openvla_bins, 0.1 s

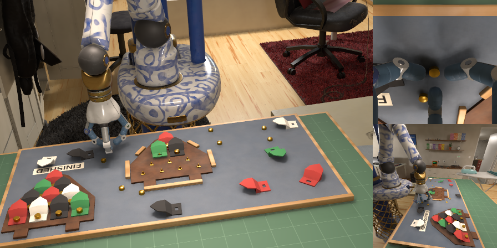R -206 62 1318, 8 87 48, 92 12 -38, 25, tips 0 -21 133, 18 10 133, -18 11 132. Base. Camera 707, -8 -87 -49

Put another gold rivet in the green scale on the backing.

128 132 130 128 128 128 26 128 128 128 128 128 128 128 128 128 128 128 128
